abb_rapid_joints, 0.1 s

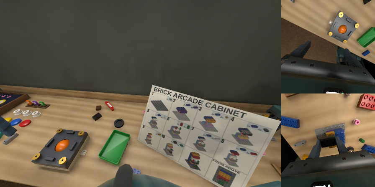R joints 91 89 -102 58 -85 81 -15, 315 -710 928, 0 0 -100, 28 96 0, 46. L joints 144 88 -120 119 104 -110 33, 321 399 1102, 1 -1 -100, 0 -100 1, 110. Torso joints 409. Base. Camera 116 -12 1352, 80 -11 -59, -14 -99 0
T_ROB_R: MoveAbsJ [91.5,89.4,-101.9,58.4,-84.5,81.3,-15.2], vmax, fine, tool0;
T_ROB_R: g_MoveTo 46.4;
T_ROB_L: MoveAbsJ [144.5,88.0,-119.9,119.3,104.3,-109.6,33.5], vmax, fine, tool0;
T_ROB_L: g_MoveTo 110.0;
Set_torso [408.8];
Set_base [0.0,0.0,0.0];

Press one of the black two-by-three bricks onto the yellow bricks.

T_ROB_R: MoveAbsJ [91.2,89.3,-102.0,58.6,-84.3,81.0,-14.6], vmax, fine, tool0;
T_ROB_R: g_MoveTo 36.2;
Set_base [0.1,0.0,0.0];
